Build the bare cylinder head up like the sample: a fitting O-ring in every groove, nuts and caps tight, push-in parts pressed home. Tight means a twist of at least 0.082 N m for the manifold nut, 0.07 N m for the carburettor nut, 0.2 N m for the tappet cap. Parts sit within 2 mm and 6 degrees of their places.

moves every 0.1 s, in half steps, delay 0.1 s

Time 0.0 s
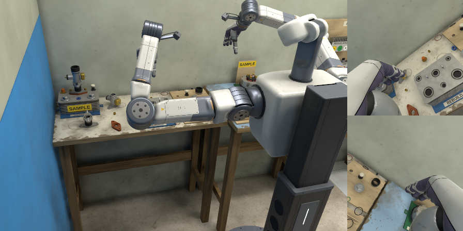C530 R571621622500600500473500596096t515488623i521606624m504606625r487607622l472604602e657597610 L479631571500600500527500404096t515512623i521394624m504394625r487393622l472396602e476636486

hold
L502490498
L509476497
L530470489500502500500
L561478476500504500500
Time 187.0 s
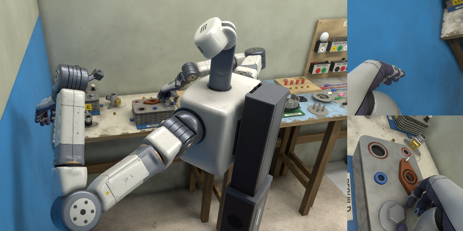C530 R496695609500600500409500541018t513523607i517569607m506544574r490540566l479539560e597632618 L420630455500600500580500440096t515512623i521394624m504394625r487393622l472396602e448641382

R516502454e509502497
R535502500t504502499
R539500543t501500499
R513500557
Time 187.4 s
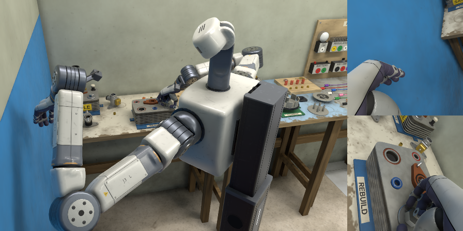C530 R498695603500600500409500541017t517525607i517570607m506544574r490540566l479539560e600632618 L419631454500600500580500440096t515512623i521394624m504394625r487393622l472396602e449641382

R480502543t499500500
R458502499
R457500456
R487502445
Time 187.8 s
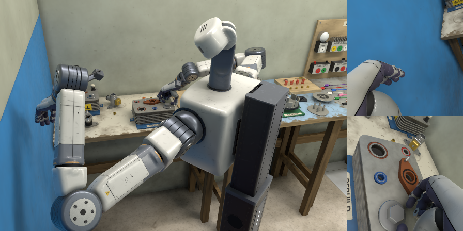C530 R496695609500600500409500541018t513523606i517569607m506544574r490540566l479539560e597632618 L420630455500600500580500440096t515512623i521394624m504394625r487393622l472396602e449641382

R516502452t508502500
R535502500t506503499
R539500543t502501500
R513500557t499500500
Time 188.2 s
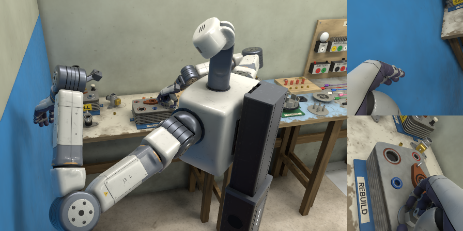C530 R498695603500600500409500541017t517524606i517570608m506544574r490540566l479539560e600632618 L419631454500600500580500440096t515512623i521394624m504394625r487393622l472396602e449641382

R482502544t499500500
R470500521
R481500507
hold
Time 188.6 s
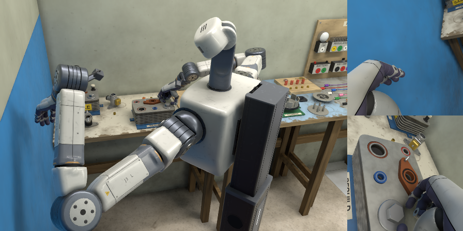C530 R498695610500600500409500541015t517525606i518565606m506544574r490540566l479539560e601632617 L420630455500600500580501440096t515512623i521394624m504394625r487393622l472396602e449641382

Ri499505502
R499504508i499506502
R492504497
R481504470i498506501e469494513
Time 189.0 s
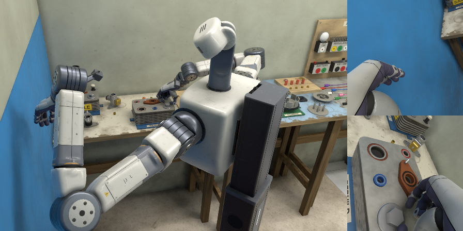C530 R497694610499600500409499540016t517524606i518566607m506544574r490540566l479539560e600632617 L420630454500600501580500440096t515512623i521394624m504394625r487393622l472396602e449641382

R481504448i498505501e463494516
R504502444i500499500
R525502462
R534498512t510500500
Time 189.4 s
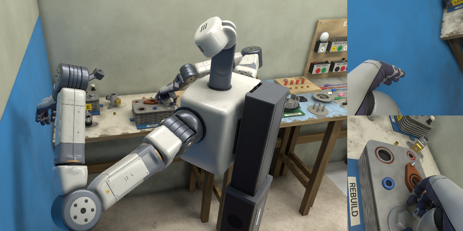C530 R497695603500600500409500541018t514524607i517572609m506544574r490540566l479539560e599632618 L420630455500600500580500440096t515512623i521394624m504394625r487393622l472396602e449641382

R527500541t502500500i500498499
R502504535
R483504505t498500500
R479502490
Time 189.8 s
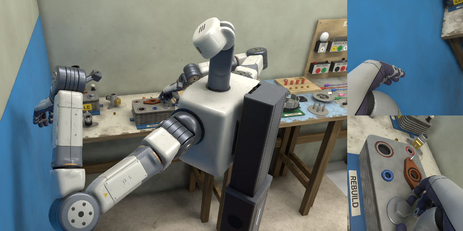C530 R500695607500600500409500541017t518525606i517570608m506544574r490540566l479539560e602632616 L420630454500600501580500440096t515512623i521394624m504394625r487393622l472396602e448641382

hold
hold
hold
hold
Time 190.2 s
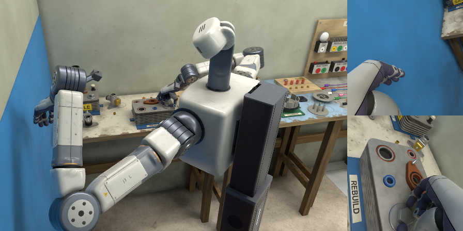C530 R497695606500600500409500541017t517524606i517569608m506544574r490540566l479539560e599632618 L419631454500600501580500440096t515512623i521394624m504394625r487393622l472396602e449641382

hold
Rt501504500i501495500
R500498498500502500500
R500500500i501495500
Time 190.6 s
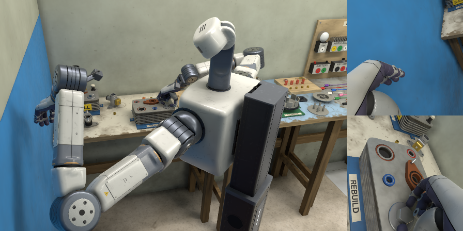C530 R497695606500600500409500541016t517525606i517568608m506544574r490540566l479539560e599632618 L420631454500600500580500440096t515512623i521394624m504394625r487393622l472396602e449641382

R500500502500504500500t499498500i500495500
Rt500502498i500496498
R500500500500502500500t501512495i502489494m500500498r500500498l500500498
R500500500500504500500t502521491i504483490m500500497r500500497
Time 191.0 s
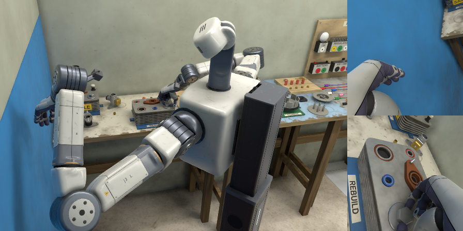C530 R497695606500600500410500543012t517526607i518563608m506544574r490540566l479539560e599632618 L420630455500600500580500440096t515512623i521394624m504394625r487393622l472396602e449641382

R500500500500508500500t502522490i504481489m500500497l500500497
R500500500500516500500t503524488i505479487m500500497r500500497
R500500502500524500500m500500497r500500497l501500498
R500500502500528500500m500500497l501501498
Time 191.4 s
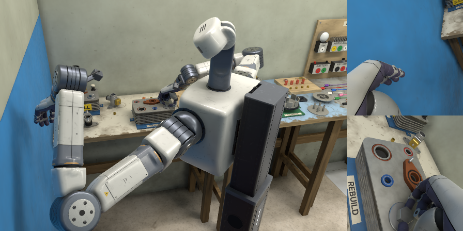C530 R498695606500600500413500549010t516528607i518563608m507544570r490540562l479539557e598632618 L420630454500600500580500440096t515512623i521394624m504394625r487393622l472396602e449641382

R500500502500530500500m500500497r500500497l501501498
R502500502500530500500
R502502502500530500500t507523487m500500497r499501497l500500498
R502502502500524500500e481494507 Le500498500
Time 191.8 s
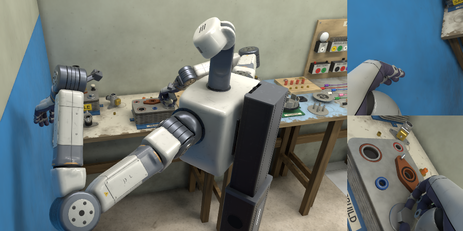C530 R497695606500600500424500565010t513529607i518563608m507544567r491540559l479540554e594633620 L420631454500600500580500440096t515512623i521394624m504394625r487393622l472396602e449641382

R504500503500516500500m500500497l500500498
R503500505500512500500
R503502505500512500500t509523487m500501498r500501499l500501498
R504502503500512500500
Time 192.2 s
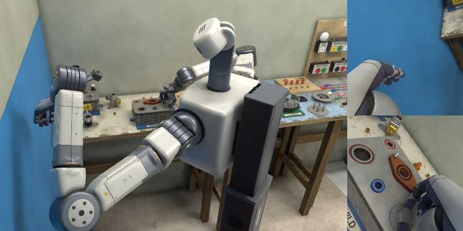C530 R497695606500600500432500574009t512529607i518563608m507544564r490541557l479540552e591632621 L419631454500600500580500440096t515512623i521394624m504394625r487393622l472396602e449641382

R504502503500512500500
R502502502500512500500r500501499
R502502502500512500500
R502502502500512498500
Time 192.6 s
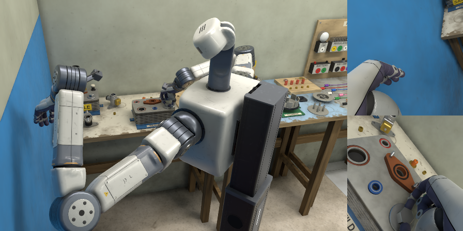C530 R497695606499600500438500578010t513529607i518563608m507545562r490542556l478541551e589632621 L420631454500600500580500440096t515512623i521394624m504394625r487393622l472396602e449641382

R502502502500512498500
R502502502498512500500t510523486i505479487
R500500500500498500500
hold
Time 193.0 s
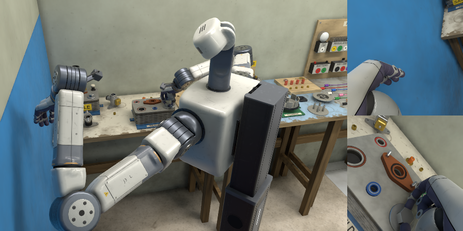C530 R497695606500600500443500582010t512529607i518563608m507545562r490543556l478541551e587632622 L420631454500600500580500440096t515512623i521394624m504394625r487393622l472396602e449641382

R500500500500496500500
hold
hold
Rt506514493i502487494
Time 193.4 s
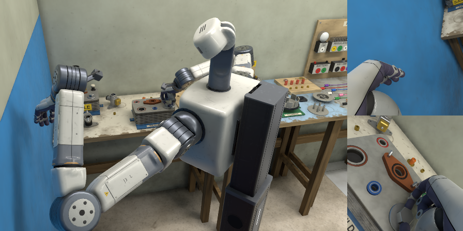C530 R498695606500600500440499580010t513529607i518563608m507545562r490543556l478541551e588632621 L420631454500600500580500440096t515512623i521394624m504394625r487393622l472396602e449641382

Rt500501500i500498500
Rt500498500i500502500
Rt500495501i500504500
R500502502t501494500i499507500m500499502r500499502l500499501
Rt502495499i499505499m500499506r500499504l500499503
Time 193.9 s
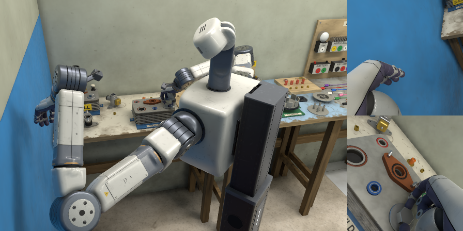C530 R497695606499600500440499580015t513526608i518566608m507545562r490543556l478541551e587632621 L420631454500600500580500440096t515512623i521394624m504394625r487393622l472396602e449641382

Rt503499499l500499503
Rt503501499m500500506r500499506l501499506
R500494500m500500506l500500504
R500480500i500499500m500500505r500500504l500500503
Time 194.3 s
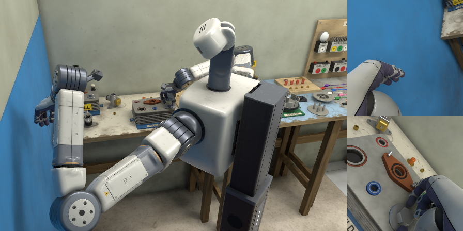C530 R498695606500600500440500580019t516523607i517570607m507544569r490541560l478540555e587632621 L420631454500600500580500440096t515512623i521394624m504394625r487393622l472396602e449641382

R500468500t501501500r500500502l500500502
R500460500r500500502
R500466498m500500501
R500480500
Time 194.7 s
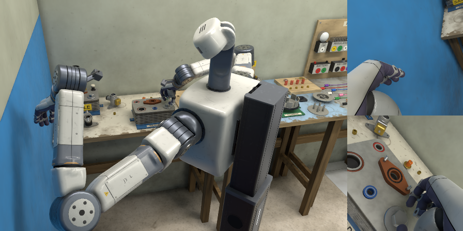C530 R498690606500600500440500580017t517524607i517569607m507544574r490541565l478540559e588631621 L420631455500600500580500440096t515512623i521394624m504394625r487393622l472396602e449641382

R500494500l501499501
hold
hold
R500488502500498500500t500497500i500503501
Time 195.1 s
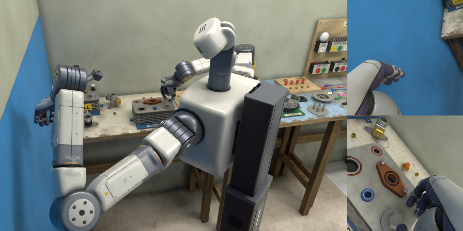C530 R498687606500600500440500580017t517525607i517569607m507544574r490541566l479539560e588630621 L420631455500600500580500440096t515512623i521394624m504394625r487393622l472396602e449641382

R503478505500494500500
R513476518500486500500i500503500
R525482533500478500500
R534494550500470500500
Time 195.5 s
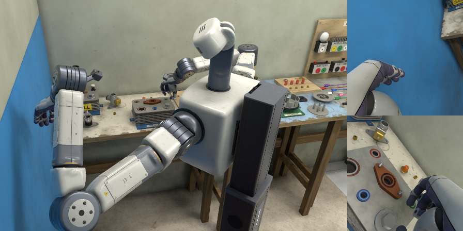C530 R499683608500600500435500576021t517522607i517572608m507544574r490541566l479539560e592630620 L419631454500600500580500440096t515512623i521394624m504394625r487393622l472396602e449641382

R541504558500464500500
R544512562500462500500
R546516563500460500500
R546518565500460500500
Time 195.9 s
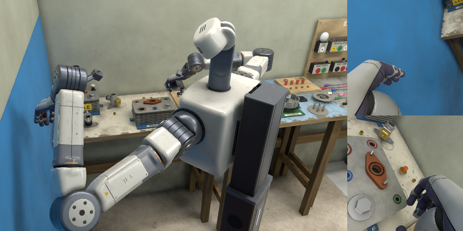C530 R507684620500600500419500558021t517522607i517572608m507544574r490541566l479539560e609632613 L420630455500600500580500440096t515512623i521394624m504394625r487393622l472396602e449641382

R546518565500460500500
R545518567500460500500
R544518564502462500500
R543516566502460500500
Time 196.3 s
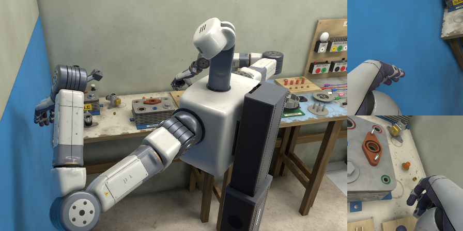C530 R518688635500600500405500531021t517522607i517572608m507544574r490541566l479539560e620633606 L420631455500600500580500440096t515512623i521394624m504394625r487393622l472396602e449641382

R544516564502460500500
R546518563500460500500
R546520563500460500500
R542520562500460500500
